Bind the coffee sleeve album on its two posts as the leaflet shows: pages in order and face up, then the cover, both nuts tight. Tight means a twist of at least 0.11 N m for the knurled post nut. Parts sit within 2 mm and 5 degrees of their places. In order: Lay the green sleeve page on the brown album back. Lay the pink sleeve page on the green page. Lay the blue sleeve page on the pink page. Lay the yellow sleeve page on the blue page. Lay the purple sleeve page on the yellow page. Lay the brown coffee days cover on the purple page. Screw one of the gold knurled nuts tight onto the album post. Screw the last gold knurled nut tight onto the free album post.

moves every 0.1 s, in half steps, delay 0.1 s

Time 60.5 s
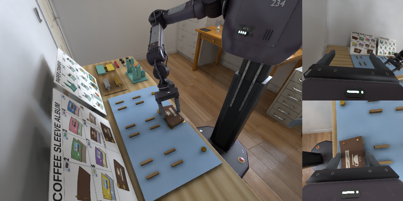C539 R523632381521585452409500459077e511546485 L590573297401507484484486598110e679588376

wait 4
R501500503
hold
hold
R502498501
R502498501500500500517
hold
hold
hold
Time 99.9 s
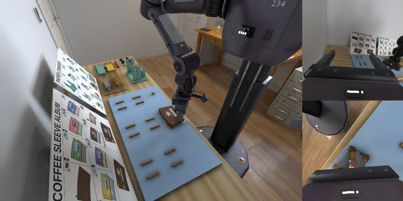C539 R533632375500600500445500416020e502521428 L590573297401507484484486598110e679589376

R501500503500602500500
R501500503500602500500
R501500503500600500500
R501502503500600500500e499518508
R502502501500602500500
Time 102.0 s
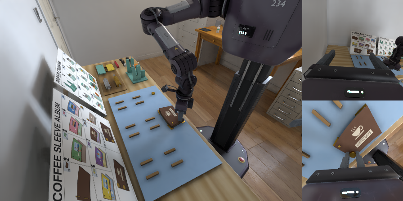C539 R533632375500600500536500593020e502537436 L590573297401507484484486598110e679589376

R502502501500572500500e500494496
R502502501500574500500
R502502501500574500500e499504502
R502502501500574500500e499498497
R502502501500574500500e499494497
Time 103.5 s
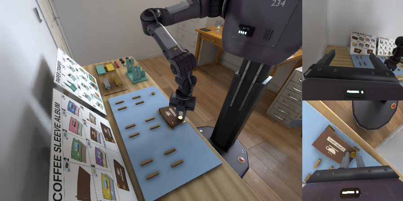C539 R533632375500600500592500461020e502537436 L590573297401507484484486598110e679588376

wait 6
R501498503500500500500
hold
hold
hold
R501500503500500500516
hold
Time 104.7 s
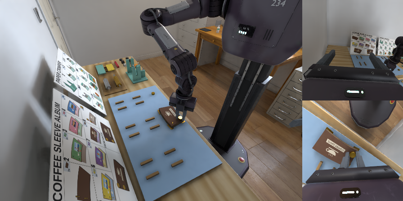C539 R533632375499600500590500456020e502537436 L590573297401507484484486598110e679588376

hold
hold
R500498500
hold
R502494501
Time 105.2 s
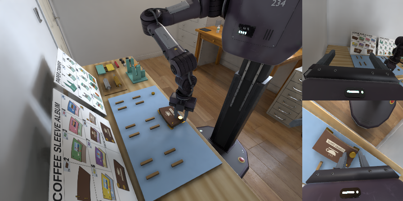C539 R533632375500600500590500456036e502537436 L590573297401507484484486598110e679588376

R503484503
R499474506500494500500e495474502
R494470513500480500500e491456505
R490476524501460498500e490460518
R481486540501434498500
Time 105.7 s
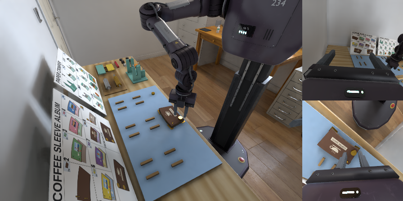C539 R532626378500600500596500472036e500530438 L590573297401507484484486598110e679589376

R473492552500412500500
R469496556500402500500
R468500558500398500500
R467500560500396500500
R470498559500394500500
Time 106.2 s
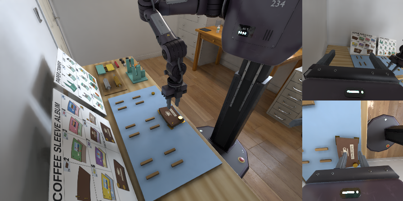C539 R523626393500600500581500559036e499524454 L590573297401507485484486598110e679589376

R468498558500394500500
R468500558500394500500
R470500559500394500500e510484557
R470500559500394500500e514482554
R468500558500396500500e518486560
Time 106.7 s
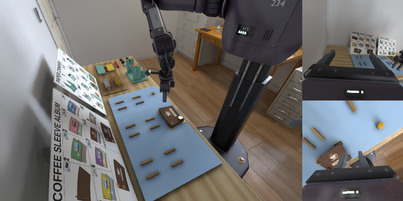C539 R514626409500600500493500600036e502520471 L590573297401507485484486598110e679589376

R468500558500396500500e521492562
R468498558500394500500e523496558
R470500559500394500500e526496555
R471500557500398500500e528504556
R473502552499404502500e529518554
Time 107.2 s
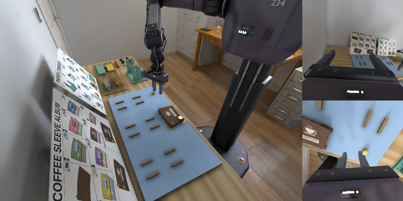C539 R505626424500600500413500549036e509519488 L590573297401507484484486598110e679589376

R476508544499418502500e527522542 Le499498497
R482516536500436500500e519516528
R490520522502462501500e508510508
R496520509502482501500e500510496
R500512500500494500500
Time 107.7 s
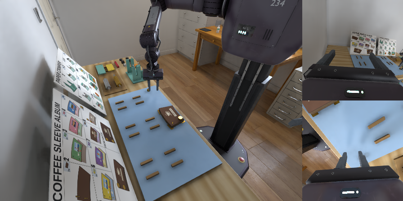C539 R501630433500600500400500501036e513524495 L589573297401507484484486598110e679588376

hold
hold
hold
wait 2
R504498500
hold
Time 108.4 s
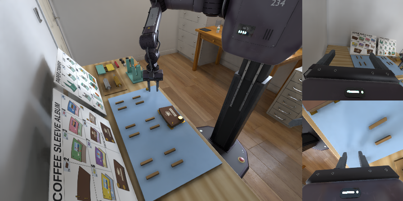C539 R501631432500600500400500501036e513524495 L589573297401507484484486598110e679588376

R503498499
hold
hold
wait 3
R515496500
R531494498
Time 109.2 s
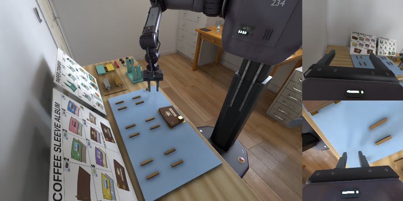C539 R501631432500600500400500501036e513524495 L589573297401507484484486598110e679588376

R555490493
R576486490
R590484489
R592486488
R581496489
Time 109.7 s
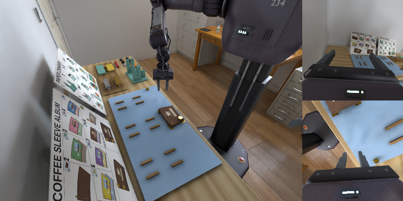C539 R520628430500600500400500501036e513525495 L590573297401507484484486598110e679588376

R562506492
R537514496
R517518501
R506512502
R502504501
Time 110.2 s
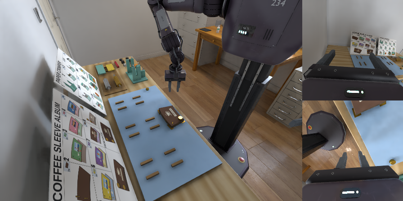C539 R531631428500600500400500500036e510526490 L589573297401507484484486598110e678588376

hold
hold
hold
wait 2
R489498504
R476496511
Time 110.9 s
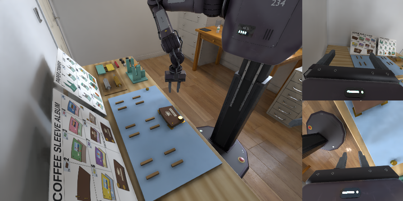C539 R530631429500600500400500501036e511526491 L590573297401507484484486598110e679588376

R454492519
R434490526
R421488531
R411486533
R411488535
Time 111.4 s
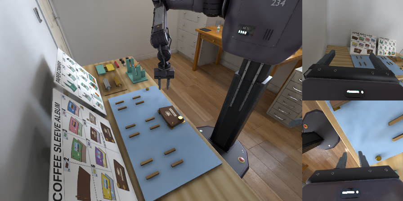C539 R511628436500600500400500500036e518524501 L590573297401507484484486598110e679588376

R414490532
R430498526
R449508522
R471516511
R489518504
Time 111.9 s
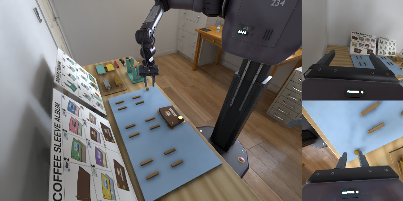C539 R494629442501600500400501500036e519524502 L589573297401507484484486598110e679588376

R499510502
R502502501
hold
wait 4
R498504504
R494508508
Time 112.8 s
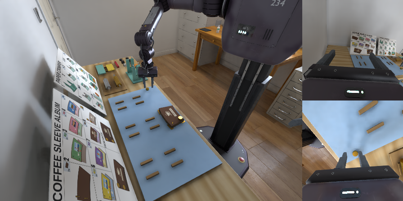C539 R493631442500600500400500500036e518524501 L589573297401507484484486598110e679588376

R492514509
R492520508
R497520503
R501514503
R502506501
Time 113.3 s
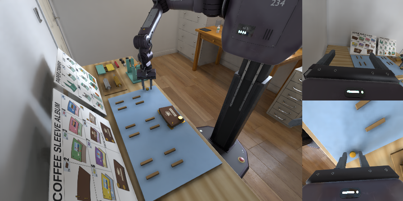C539 R491636444500600500400500500036e517525500 L589573297401507484484486598110e679588376

hold
hold
R503498499500500500476
hold
hold
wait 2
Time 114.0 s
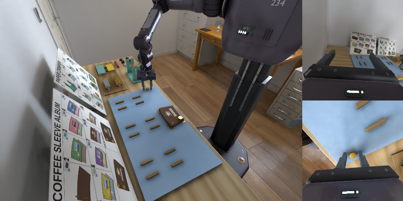C539 R491637444500600500400500500024e517525500 L589573297401507484484486598110e679588376

hold
hold
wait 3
R502486501
R503472499
R505454493499496502500
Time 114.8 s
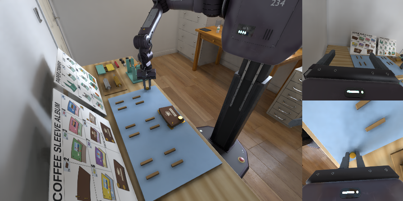C539 R491635444500600500400500500020e518525500 L589573297401507484484486598110e679588376

R511442485500490500500
R517448466502478501500
R523462447502468501500
R532476427501456498500
R538486412501448498500e449492436
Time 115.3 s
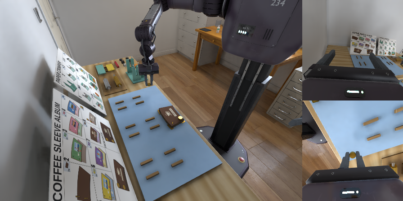C539 R496622433500600500403500475020e515524497 L589573297401507484484486598110e678588376

R540492408500444500500e448492423
R540494408498444499500e453492418
R542494409498444499500
R540492408499444502500
R542494409500444500500
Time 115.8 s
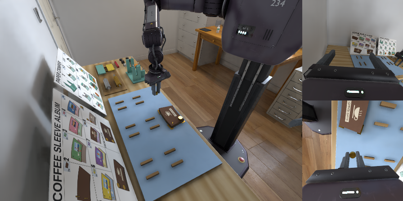C539 R507621407500600500430500429020e502522474 L589573297401507484484486598110e679588376

R540494408498444499500
R540494408498444499500
R542494409500446500500
R541496411500446500500e500492395
R537496414498446499500e508490401
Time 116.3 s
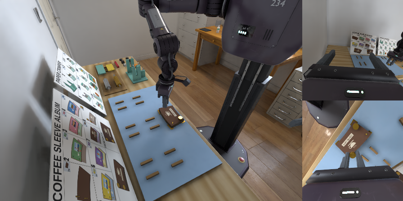C539 R518620381500600500476500403020e499521446 L590573297402507484483486598110e679588376

R532500427498454499500
R524508445499466502500
R513514471499482502500
R506514492498494499500
R502508501498498499500
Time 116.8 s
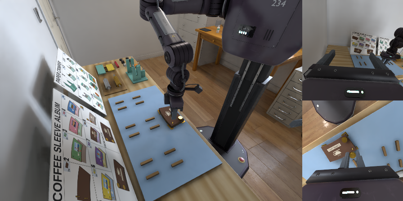C539 R523622368500600500503500400020e501522431 L590573297401507484484486598110e679588376

hold
hold
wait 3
R498500504
hold
hold
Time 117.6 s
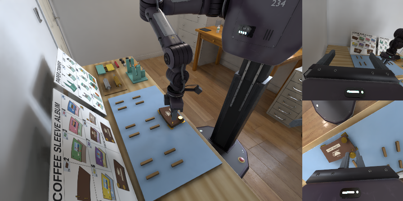C539 R523623368500600500503500400020e501522432 L590573297401507484484486598110e679588376

R501498503
hold
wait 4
R501508503
R501520503
R503530503
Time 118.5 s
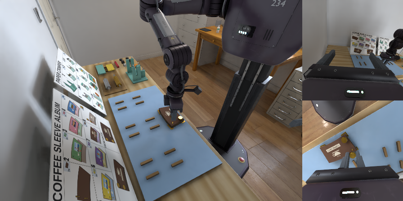C539 R523625369500600500503500400020e501523431 L590573297401507484484486598110e679588376

R504534502
R501526503
R499514502
R502510501
R504508502
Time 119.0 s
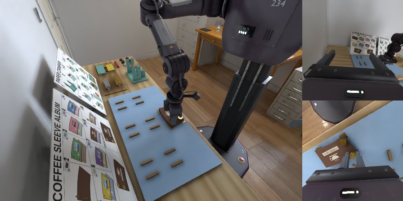C539 R523631369500600500503500400020e502526430 L590573297401507484484486598110e679588376

R501504503
hold
hold
R499500502500544500500
R499500502500590500500
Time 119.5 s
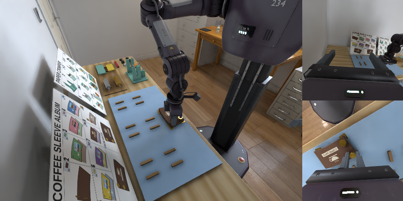C539 R523632368500600499490499401020e502528431 L590573297401507484484486598110e679588376

R499500502500606500500
R501500503501604498500
R501500503501604498500
R501500503500606500500
R501500503500606500500
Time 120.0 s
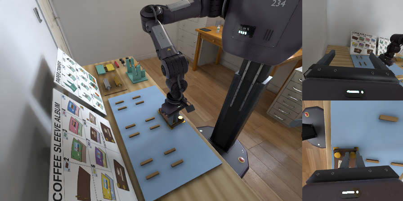C539 R523632368500600499411500455020e502535433 L590573297401507484484486598110e679588376

R501500503500604500500e502510501
R501500503501604498500e501500498
R501500503501606498500
R501500503500606500500e500502500
R501500503500606500500e499494497
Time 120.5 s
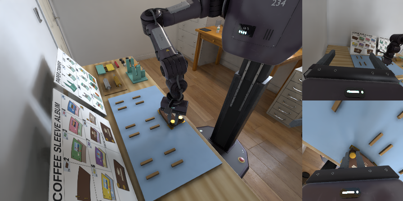C539 R523632368500600500414500552020e502536434 L590573297401507484484486598110e679588376

R501500503500604500500
R503500503500604500500e501500498
R503500503499606497500
R503500503501606498500e500494496
R503500503500606500500
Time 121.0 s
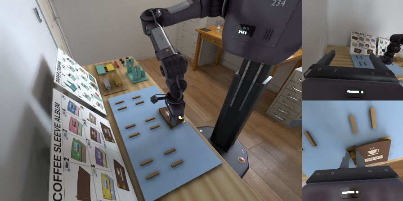C539 R523632369500600500498500600020e502536434 L590573297401507484484486598110e679588376

R503500503500604500500e501502498
R501500503500604500500e500496496
R501500503500606500500
R502500501500606500500e501500498
R502500501500604500500
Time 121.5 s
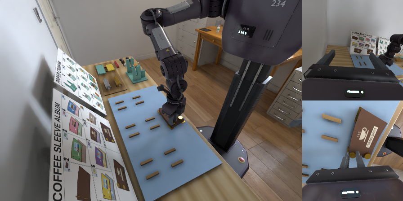C539 R523632369500600500578500563020e502537434 L590573297401507484484486598110e679588376

R502500501500604500500e500494496
R501500503498606499500
R501500503500606500500e500500500
R501500503501598498514e500494496
R499500502500560500509
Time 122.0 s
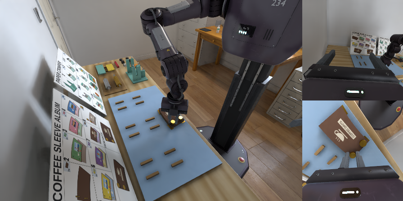C539 R523632369500600500592500461020e502536434 L590573297401507484484486598110e679588376

R499500502500522500500
hold
hold
hold
R502498501500492500500
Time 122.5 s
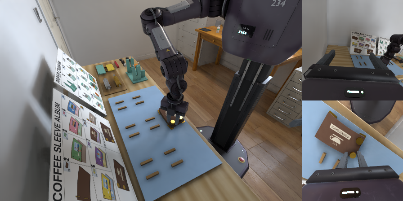C539 R523632369500600500588500453029e502536434 L590573297401507484484486598110e679588376

R502498501500454500500
R501498503498416499500
R501498503498398499500e498474488
R499498502499394502500
R500498500499394502500
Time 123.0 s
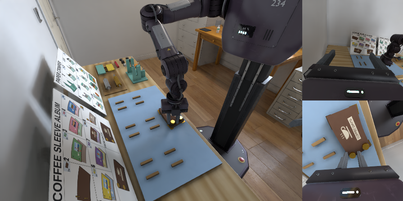C539 R523632369500600500597500525029e502531432 L590573297401507484484486598110e679588376

R502498501500396500500
R501498503500396500500e502474486
R501500503500396500500
R501500503500394500500
R501498503500394500500e505472485
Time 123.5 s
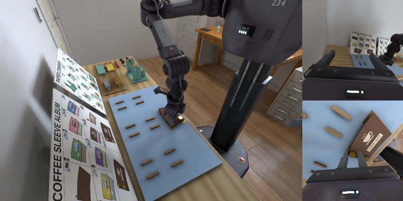C539 R523632369500600500531500595029e502525429 L590573297401507484484486598110e679588376

R499498502498396499500
R500498500498396499500
R501498503500394500500e508472482
R501498503499394502500 Le500502496
R501498503500396500500e505482489
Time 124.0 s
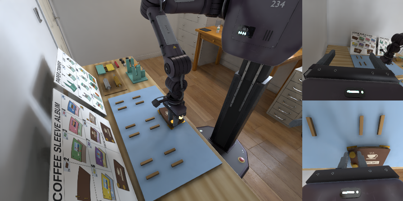C539 R523632369500600500436500577029e504517424 L590573297401507484484486598110e679589376

R499498502500396500500
R501502503498394499500e501500498
R502498501498394499500e500498500
R500498504500396500500e500504500
R501498503500396500500e501502498
